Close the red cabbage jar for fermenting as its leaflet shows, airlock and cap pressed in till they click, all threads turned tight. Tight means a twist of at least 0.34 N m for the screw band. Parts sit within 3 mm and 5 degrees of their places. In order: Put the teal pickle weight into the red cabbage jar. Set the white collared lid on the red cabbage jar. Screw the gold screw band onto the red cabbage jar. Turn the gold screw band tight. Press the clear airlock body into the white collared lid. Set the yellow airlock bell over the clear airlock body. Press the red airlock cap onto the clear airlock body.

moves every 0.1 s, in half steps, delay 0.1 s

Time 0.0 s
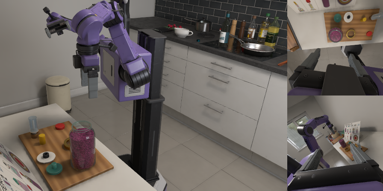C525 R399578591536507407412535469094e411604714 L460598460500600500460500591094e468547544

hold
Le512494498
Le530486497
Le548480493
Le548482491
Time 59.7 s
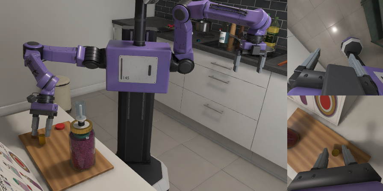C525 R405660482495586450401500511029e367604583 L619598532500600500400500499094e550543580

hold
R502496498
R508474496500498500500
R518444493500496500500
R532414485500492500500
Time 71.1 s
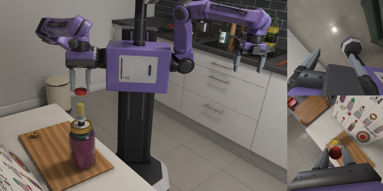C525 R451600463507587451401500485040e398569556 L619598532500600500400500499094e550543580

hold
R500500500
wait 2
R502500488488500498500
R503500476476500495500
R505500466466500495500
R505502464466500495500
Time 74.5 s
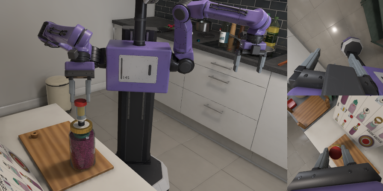C525 R453606454508586449401500485040e402572550 L619598533500600500400500499094e550543580

R500506496
R500500496
R500498498
R500496500
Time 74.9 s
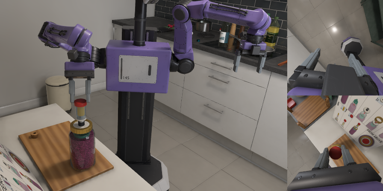C525 R453606454508587451401500485040e403572550 L619598533500600500400500499094e550543580

hold
R500496500
hold
hold
R500500502
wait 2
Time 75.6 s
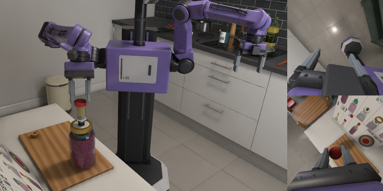C525 R453606454508587451401500485040e403572550 L619598532500600500400500499094e550543580

hold
R500500500502500500518
hold
R500500500
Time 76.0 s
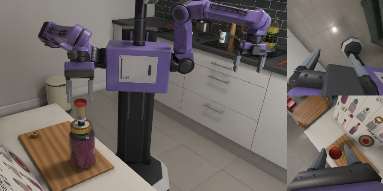C525 R453606454508587451401500485058e403572550 L619598532500600500400500499094e550543580

R500484502
R500460504498500500506
R497444522
R493442546500500500507
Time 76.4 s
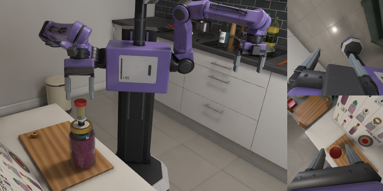C525 R453602454508587451401500485064e404571550 L619598532500600500400500499094e550543580

R490452570
R487458582500500500504
R488468576
R490474558
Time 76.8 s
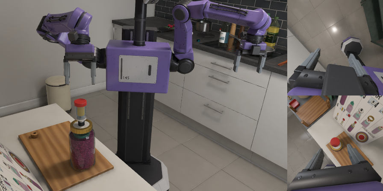C525 R451593466508586450401500485075e399567557 L619598532500600500400500499094e550543580

R493486536
R498494516
hold
hold
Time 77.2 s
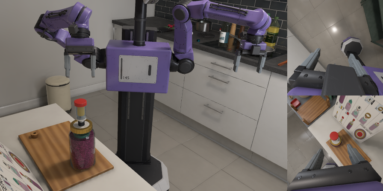C525 R450590472508586450401500485075e395567562 L619598533500600500400500499094e550543580

hold
hold
hold
hold
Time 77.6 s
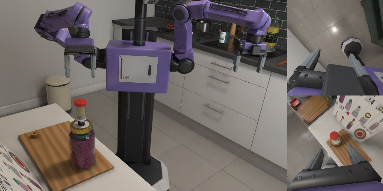C525 R450590472508587451401500485075e395566562 L619598532500600500400500499094e550543580

hold
hold
hold
hold
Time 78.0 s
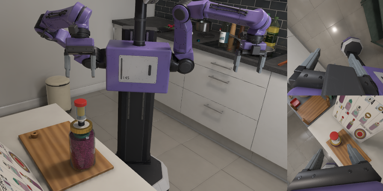C525 R450590472508587451401500485075e395566562 L619598532500600500400500499094e550543580

done
